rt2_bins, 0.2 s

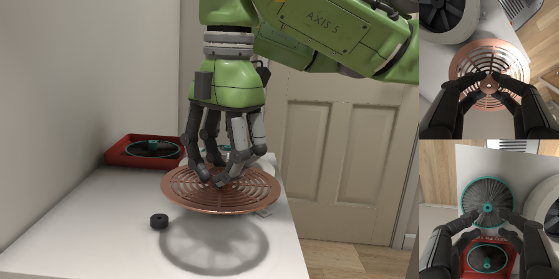R 446 -212 82, 0 0 -100, 0 100 0, 34, tips 19 -25 146, 18 25 147, -18 25 146, -18 -24 146. L 478 181 129, 0 0 -100, -71 71 0, 8, tips 19 11 144, 18 -13 144, -18 -11 144, -18 11 144. Base. Camera 515 586 298, -5 -96 -29, -100 3 5

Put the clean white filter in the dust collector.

0 128 128 127 128 128 128 186 128 128 128 128 128 128 128 128 128 128 128 128 128 128 128 128 128 128 255 127 128 128 128 128 128 128 128 128 128 128 128 128 128 128
